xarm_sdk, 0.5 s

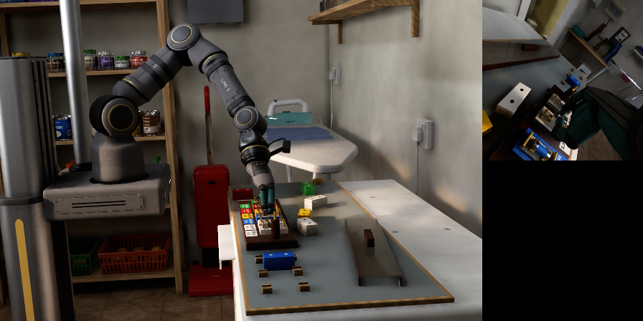R 417 -246 58, 9 0 -100, -2 -100 0, 0, tips 15 30 90, 16 44 92, 5 38 53. Base. Camera 304 -1425 399, 5 98 -18, 100 -6 -4
arm.set_servo_cartesian([417.3, -246.5, 58.2, 180.0, -5.2, -1.1])
arm.set_gripper_position(0)
arm.move_thumb(14.7, 30.1, 89.9)
arm.move_index(16.3, 44.3, 91.8)
arm.move_middle(5.5, 37.6, 52.6)
base.move(0.0, 0.0, 0.0)

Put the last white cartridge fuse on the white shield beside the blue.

arm.set_servo_cartesian([417.2, -247.3, 56.8, 179.9, -5.1, 2.8])
arm.set_gripper_position(1)
arm.move_thumb(16.0, 38.8, 84.5)
arm.move_index(17.7, 34.5, 85.5)
arm.move_middle(5.5, 37.1, 53.2)
